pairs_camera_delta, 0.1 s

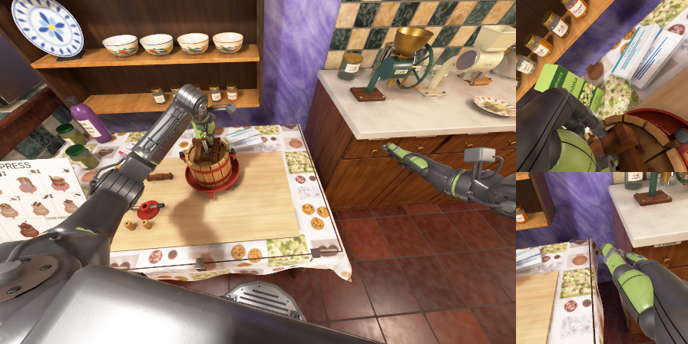R 331 10 489, -63 29 71, 32 -74 59, 28, tips 55 104 74, 26 141 100, 5 154 102, -18 145 97, -40 123 85. L -180 -126 701, -6 72 69, 6 70 -71, 8, tips 15 -30 124, 15 -61 125, 7 -46 63, -10 -43 55, -22 -42 51. Base. Camera 674, 0 -63 -78

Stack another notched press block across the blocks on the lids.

R: position x=+0 y=+0 z=+0 index index_x=+0 index_y=+3 index_z=-4 middle middle_x=+0 middle_y=+0 middle_z=+0 ring ring_x=+0 ring_y=-1 ring_z=+1 little little_x=+0 little_y=+0 little_z=+0 | L: position x=-2 y=+0 z=+2 rotation rx=+0.9 ry=+0.1 rz=-0.4 grip=-8 thumb thumb_x=+2 thumb_y=-16 thumb_z=-5 index index_x=+3 index_y=+16 index_z=-6 middle middle_x=+0 middle_y=+0 middle_z=+0 ring ring_x=+0 ring_y=+0 ring_z=+0 little little_x=+1 little_y=+1 little_z=+1 | base forward=+0 left=+0 turn_left=+0.0
